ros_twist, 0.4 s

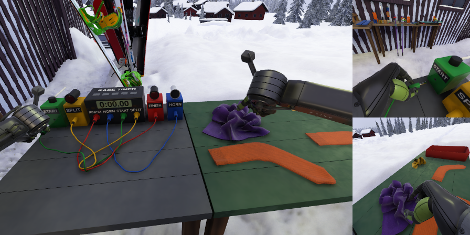R 589 -306 939, 63 18 -76, 26 -97 -1, 19, tips 15 23 124, 15 70 125, 7 44 74, -10 40 66, -21 39 60. L 686 445 827, 65 -3 -76, -4 -100 0, 2, tips 18 -34 125, 16 -58 126, 7 -45 62, -10 -43 56, -22 -42 51. Base. Camera 111 -10 1220, 84 -10 -54, -11 -99 0

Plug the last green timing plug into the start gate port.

right_twist: {linear: {x: 0.000, y: 0.000, z: 0.000}, angular: {x: 0.00, y: 0.00, z: 0.00}}
right_gripper: {position: 0.019}
right_thumb: {thumb_x: 0.000, thumb_y: 0.000, thumb_z: 0.000}
right_index: {index_x: 0.000, index_y: 0.000, index_z: 0.000}
right_middle: {middle_x: 0.000, middle_y: 0.000, middle_z: 0.000}
right_ring: {ring_x: 0.000, ring_y: 0.000, ring_z: 0.000}
right_little: {little_x: 0.000, little_y: 0.000, little_z: 0.000}
left_twist: {linear: {x: 0.019, y: -0.001, z: 0.003}, angular: {x: -0.01, y: -0.05, z: -0.04}}
left_gripper: {position: 0.000}
left_thumb: {thumb_x: 0.000, thumb_y: 0.000, thumb_z: 0.000}
left_index: {index_x: 0.000, index_y: 0.000, index_z: 0.000}
left_middle: {middle_x: 0.000, middle_y: 0.000, middle_z: 0.000}
left_ring: {ring_x: 0.000, ring_y: 0.000, ring_z: 0.000}
left_little: {little_x: 0.000, little_y: 0.000, little_z: 0.000}
cmd_vel: {linear: {x: 0.000, y: 0.000}, angular: {z: 0.000}}
